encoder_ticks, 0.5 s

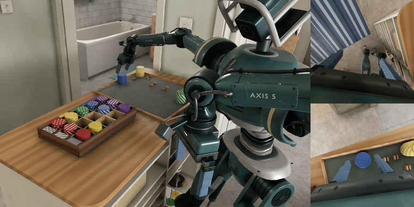R joints 50 94 -68 54 -83 55 15, 309 -811 97, 23 -31 -92, -80 -60 0, 72. L joints -28 128 38 120 121 -78 48, 370 259 252, 0 0 -100, 0 -100 0, 110. Torso joints 429. Base. Camera 609 661 659, -30 -84 -46, -95 31 6
2616,3118,1272,2663,1108,2671,2215,72,1730,3505,2483,3408,3426,1165,2589,110,429,0,0,2048

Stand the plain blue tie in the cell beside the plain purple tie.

2593,3093,1247,2636,1137,2629,2203,72,1730,3505,2483,3408,3426,1165,2589,110,429,0,0,2048
